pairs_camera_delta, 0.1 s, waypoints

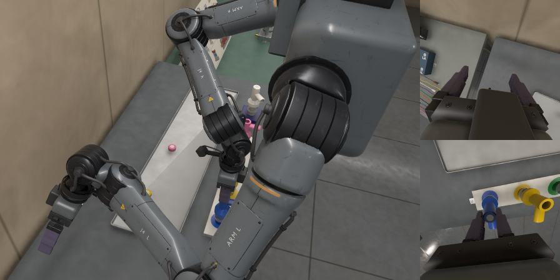R 45 155 1099, -9 72 69, 25 -65 72, 28. L -357 214 879, -49 78 39, 5 -42 91, 94. Base. Camera 1010, 9 -72 -68

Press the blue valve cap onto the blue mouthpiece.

R: position x=+0 y=+1 z=+1 rotation rx=-0.1 ry=+0.0 rz=+0.2 grip=+22 | L: position x=+1 y=+0 z=+0 | base forward=+0 left=+0 turn_left=+0.0
